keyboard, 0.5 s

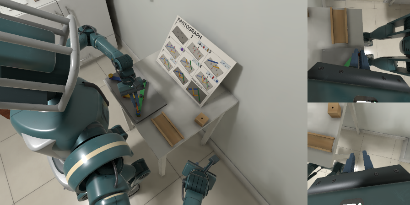R 161 813 161, 26 87 43, 86 -1 -51, 24. L -111 791 451, 17 87 -47, -94 0 -35, 6. Base. Camera 928, -3 87 50, 100 4 0

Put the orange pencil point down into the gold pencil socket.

L> f13 x1
